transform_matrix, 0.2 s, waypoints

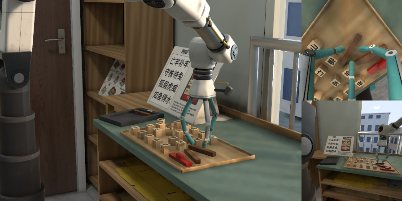R 477 -387 822, 0 0 -100, -98 -17 0, 41, tips 0 -27 200, 23 13 199, -24 13 200. Base. Camera -399 -1488 1267, 52 83 -22, 85 -53 0
matrix: 0.173 -0.985 -0.004 0.477 -0.985 -0.173 0.001 -0.387 -0.001 0.004 -1.000 0.822; gripper: 0.041; thumb: 0.000 -0.027 0.200; index: 0.023 0.013 0.199; middle: -0.024 0.013 0.200
base: 0.000 0.000 0.000

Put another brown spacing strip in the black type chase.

matrix: 0.195 -0.981 0.001 0.476 -0.981 -0.195 -0.002 -0.387 0.003 -0.001 -1.000 0.808; gripper: 0.033; thumb: 0.000 -0.021 0.200; index: 0.019 0.011 0.199; middle: -0.019 0.010 0.200
